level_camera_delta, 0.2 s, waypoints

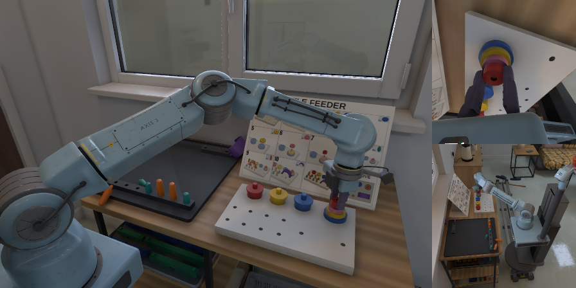R 300 454 565, 0 100 0, 9 0 -100, 27. Base. Camera 532, -1 44 90, 100 3 0

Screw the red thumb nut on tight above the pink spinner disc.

R499501499500518500473 B500500500
